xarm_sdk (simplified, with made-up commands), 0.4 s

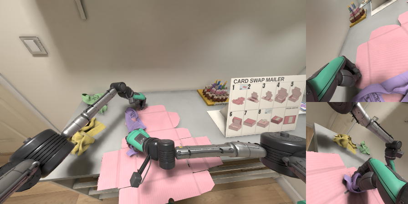R 377 56 28, 24 21 -95, 68 66 32, 0, tips 13 45 122, 22 50 126, 3 48 126, -12 48 121, -28 85 110. L 633 15 16, 1 -1 -100, -50 86 -1, 0, tips 13 -50 121, 21 -47 124, 4 -49 124, -13 -51 122, -28 -53 109. Base. Head -6 33. Camera 147 -9 489, 75 -9 -66, -10 -99 1
right.set_servo_cartesian([377.4, 56.0, 27.7, 161.3, 0.8, 134.1])
right.set_gripper_position(0)
right.move_thumb(13.0, 45.2, 121.8)
right.move_index(22.3, 50.1, 125.6)
right.move_middle(3.3, 48.5, 125.8)
right.move_ring(-12.5, 47.5, 121.3)
right.move_little(-27.5, 84.5, 109.8)
left.set_servo_cartesian([632.8, 14.9, 15.5, -179.2, 0.3, -149.8])
left.set_gripper_position(0)
left.move_thumb(12.8, -49.5, 121.4)
left.move_index(20.9, -47.5, 123.5)
left.move_middle(3.7, -48.9, 123.7)
left.move_ring(-12.9, -51.3, 122.0)
left.move_little(-28.0, -53.4, 108.8)
base.move(0.0, 0.0, 0.0)
head.move(-5.8, 33.2)

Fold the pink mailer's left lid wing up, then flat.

right.set_servo_cartesian([372.6, 56.5, 26.2, 161.8, 0.3, 134.2])
right.move_thumb(21.0, 78.2, 101.1)
right.move_index(17.9, 24.8, 112.3)
right.move_middle(5.2, 35.1, 117.8)
right.move_ring(-12.4, 48.1, 121.1)
right.move_little(-27.5, 85.1, 109.7)
left.set_servo_cartesian([631.8, 17.5, -1.7, -180.2, 0.2, -149.9])
left.move_thumb(20.5, -81.1, 100.3)
left.move_index(19.2, -29.7, 113.8)
left.move_middle(5.0, -39.5, 118.7)
left.move_ring(-12.9, -51.7, 122.0)
left.move_little(-27.9, -54.1, 108.8)
head.move(-5.7, 33.2)
